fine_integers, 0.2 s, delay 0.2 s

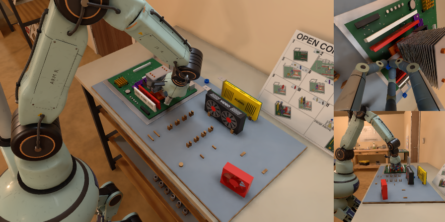R 414 4 57, 7 50 -87, 83 46 33, 9, tips 0 -14 146, 10 2 145, -7 12 143. Base. Camera -37 -581 726, 42 56 -71, 78 -63 -4
41416,423,5716,-13722,-25197,-7215,913,0,-1383,14626,1010,184,14510,-663,1187,14346,0,0,0

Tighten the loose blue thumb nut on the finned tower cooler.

41434,625,5546,-17843,-22336,-7073,546,0,681,13469,-1477,-523,12796,479,-932,13163,3,21,4
